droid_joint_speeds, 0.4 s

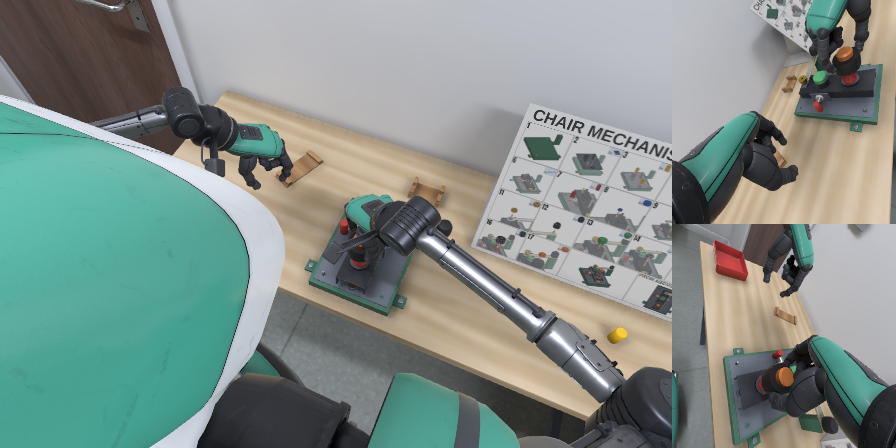R joints 52 44 -78 113 44 -52 25, 406 -28 949, 0 -1 -100, 67 74 -1, 27, tips 14 17 124, 14 74 125, 6 43 69, -10 40 61, -21 40 55. L joints 36 59 -53 108 65 -49 -5, 456 179 962, 0 0 -100, -71 70 0, 21, tips 15 -21 124, 15 -72 125, 6 -44 75, -10 -40 66, -21 -39 60. Torso joints 398. Base. Camera 9 -166 1664, 49 23 -84, 41 -91 -1

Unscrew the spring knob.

[0.61, -0.13, -0.50, -0.56, 1.91, 0.18, -2.50, 0.87, 0.000, 0.000, 0.000, 0.000, 0.000, 0.000, 0.000, 0.000, -0.011, 0.000, 0.001, -0.008, -0.001, 0.000, -0.005, 0.00, 0.00, 0.00, 0.00, 0.00, 0.00, 0.00, 0.77, 0.000, 0.000, 0.000, 0.000, 0.000, 0.000, 0.000, 0.000, 0.000, 0.000, 0.000, 0.000, 0.000, 0.000, 0.000, 0.001, 0.000, 0.000, 0.000]
